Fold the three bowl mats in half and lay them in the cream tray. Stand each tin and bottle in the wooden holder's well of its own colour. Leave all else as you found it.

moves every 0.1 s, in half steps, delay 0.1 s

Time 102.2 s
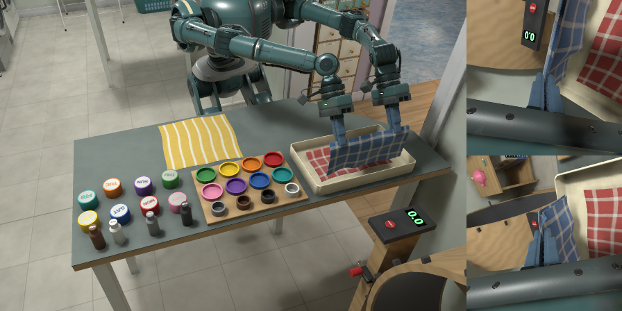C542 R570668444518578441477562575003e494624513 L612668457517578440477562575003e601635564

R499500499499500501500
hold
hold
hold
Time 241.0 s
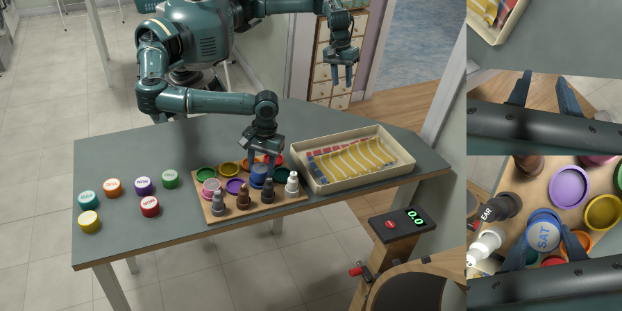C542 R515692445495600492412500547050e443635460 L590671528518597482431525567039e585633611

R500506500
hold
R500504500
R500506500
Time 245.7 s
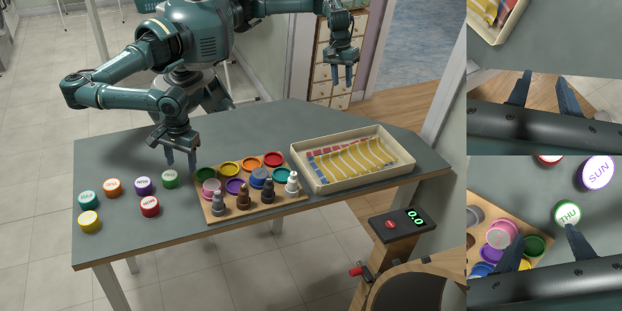C542 R454684443499600497412500547064e385638476 L590671528518597482431525567039e585633611

R425506498
R426506496503500500500
R432506496
R442504497e468512536
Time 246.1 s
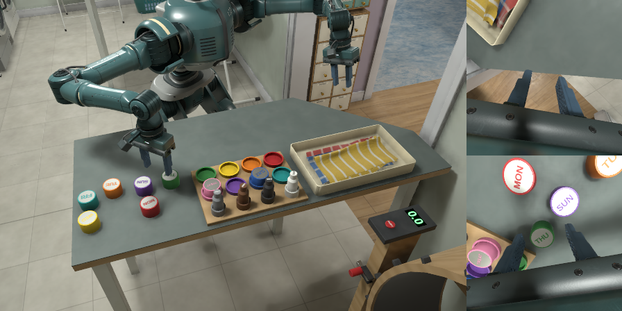C542 R438686442499600499412500547064e375639485 L590671528518597482431525567039e585633611

R458504498501500499500e481516526
R470502499e486508517
R484502499
hold
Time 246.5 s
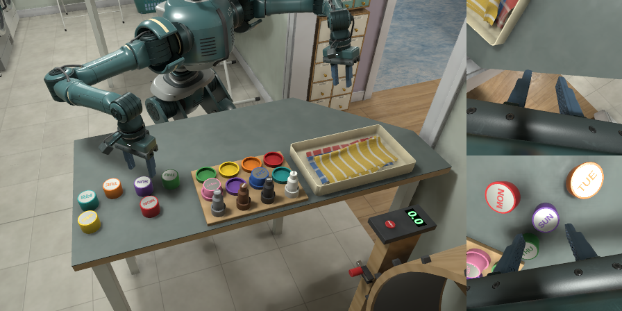C542 R429686442500600500412500547064e371641489 L590671528518597482431525567039e585633611

hold
hold
R500504500
R500508500
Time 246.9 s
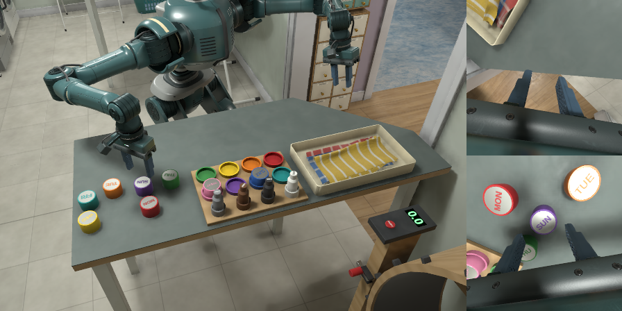C542 R429687442500600500412500547064e371641489 L590671528518597482431525567039e585633611

R500516497
R500520497501500501500
R501524499
R500528500
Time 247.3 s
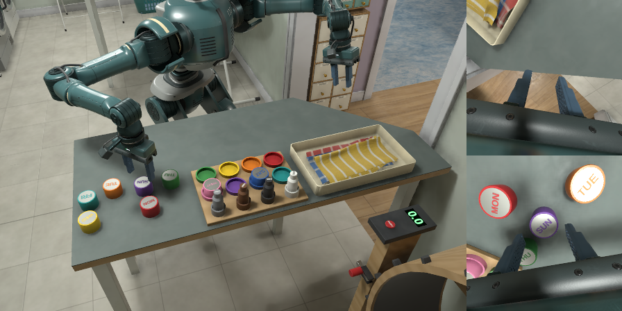C542 R429691441500600500412499547064e372641489 L590671528518597482431525567039e585633611

R500530500
R500528500
R500526500
R500522500
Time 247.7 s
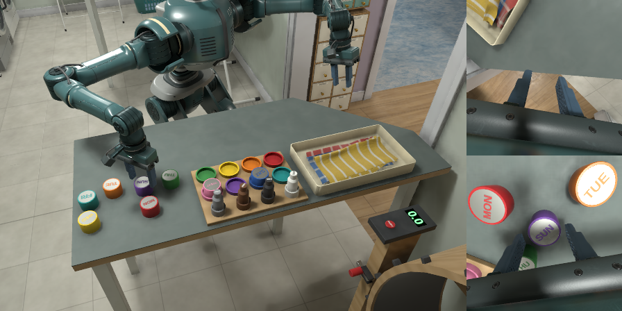C542 R429697441500600500412499547064e371641489 L590671528518597482431525567039e585633611

R499516499
R500512500
hold
hold
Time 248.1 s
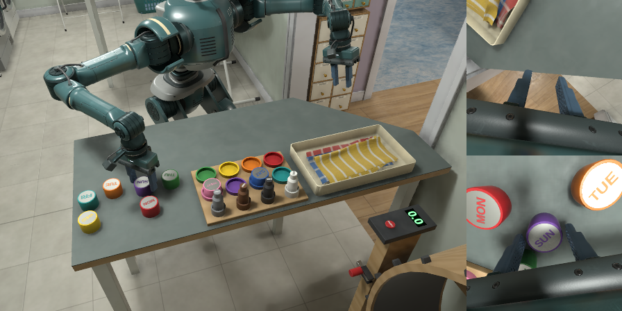C542 R429700441500600500412499547064e371640489 L590671528518597482431525567039e585633611

hold
R500500500500500500494
hold
hold
R500500500500500500494
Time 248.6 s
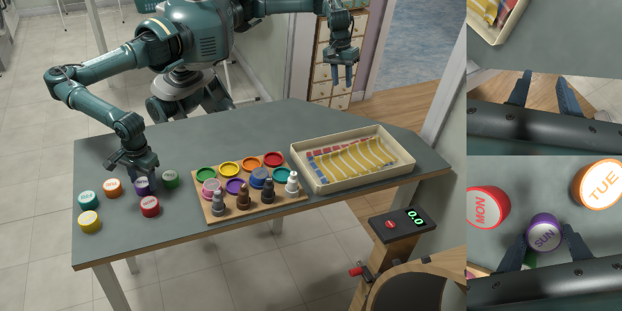C542 R429700441500600500412499547058e371640489 L590671528518597482431525567039e585633611

hold
R500500500500500500494
hold
hold
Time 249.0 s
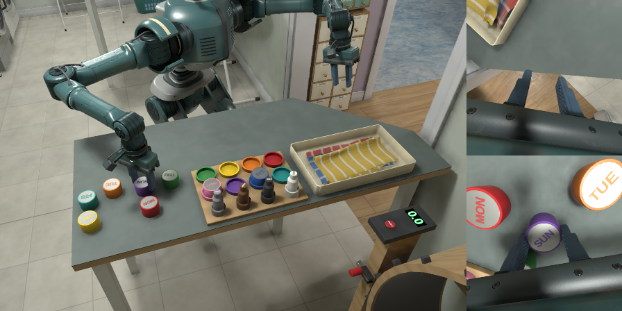C542 R429700441500600500412499547050e371640489 L590671528518597482431525567039e585633611

hold
R500500500500500500494
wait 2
R500488500
R500474500
R500460500
R503450500
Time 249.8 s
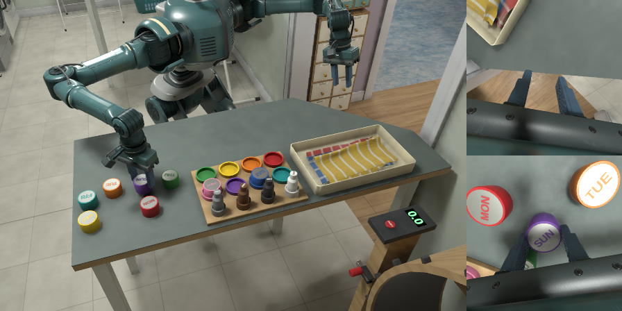C542 R429695441499600500412499547050e371640489 L590671528518597482431525567039e585633611

R516442498
R532440498
R547454497
R557474499
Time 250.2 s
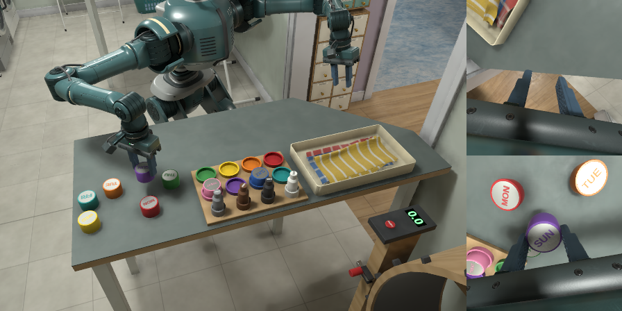C542 R435683441499600500412499547050e375639484 L590671528518597482431525567039e585633611

R564486500
R566494500
R569496497
R572496497499500499500
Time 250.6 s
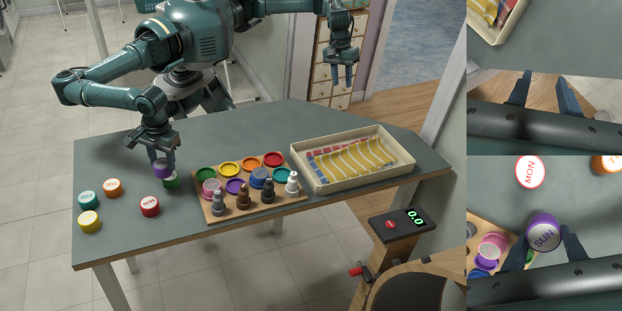C542 R450681441499600501412499547050e385638476 L590671528518597482431525567039e585633611

R574496498
R576496498
R576498498
R576498498e563484472
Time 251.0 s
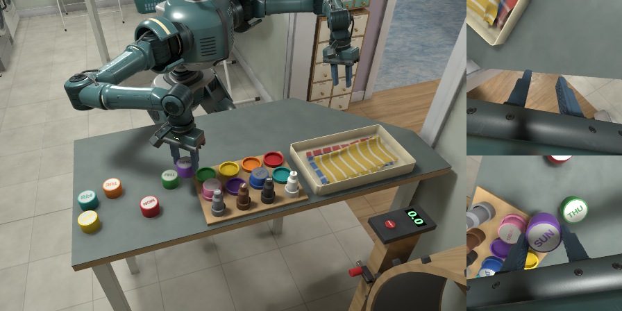C542 R467680440499600500412499547050e398636468 L590671528518597482431525567039e585633611

R576498498
R576496498
R575500500
R571500498
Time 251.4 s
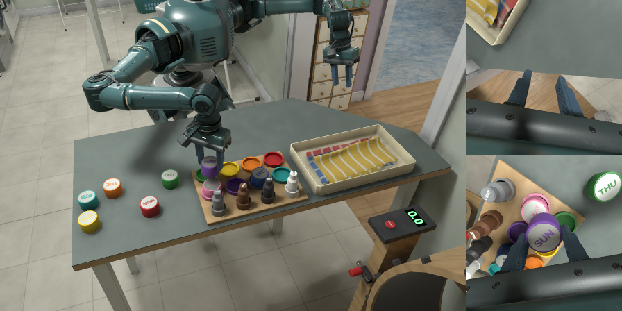C542 R484680440499600500412499547050e413633462 L590671528518597482431525567039e585633611

R564506497
R554512499
R541512500
R525508499
